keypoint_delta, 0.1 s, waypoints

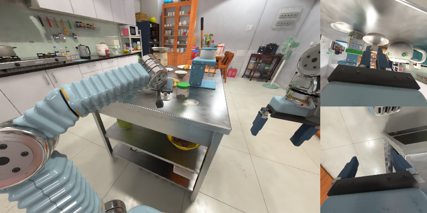R 366 258 244, 0 100 0, -92 0 40, 94. L 29 212 498, 24 61 76, -96 0 30, 20. Camera 297, 0 52 85, 100 0 0

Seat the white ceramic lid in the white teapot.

R500500500 L467448549508500497494501501
